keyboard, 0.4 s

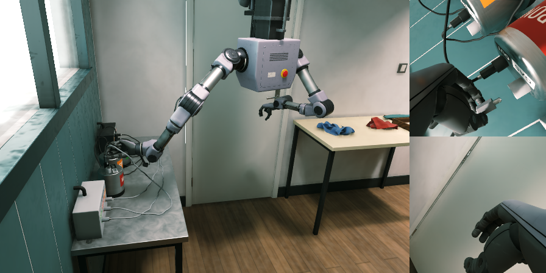R 438 677 2028, -17 95 27, -59 -32 74, 34, tips 15 22 124, 23 72 125, 5 71 125, -11 40 66, -27 37 60. L -453 658 1306, -75 6 -66, 66 2 -75, 10, tips 14 -35 124, 22 -62 126, 5 -58 125, -12 -42 56, -28 -39 51. Base. Camera 878, 1 38 92, 100 -3 0

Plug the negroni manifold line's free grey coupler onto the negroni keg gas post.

R> x1 L> d1 f19 s1 i2 l1 x10
